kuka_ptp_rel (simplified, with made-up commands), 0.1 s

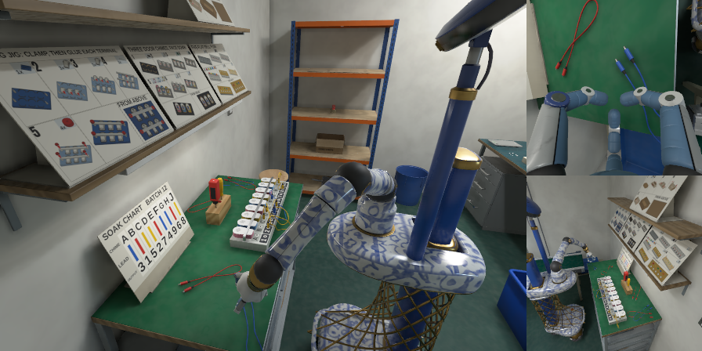R joints -68 58 -19 75 -19 52 -73, 473 394 101, 40 -31 -86, -68 53 -51, 20, tips 0 -18 133, 15 9 132, -16 9 132. Torso joints 590. Base. Camera 247 990 837, 23 -87 -43, -97 -26 0

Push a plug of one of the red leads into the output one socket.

PTP_REL {A1 -0.12, A2 0.33, A3 0.04, A4 -0.18, A5 0.01, A6 -0.06, A7 0.25}
GRIP(20.0)
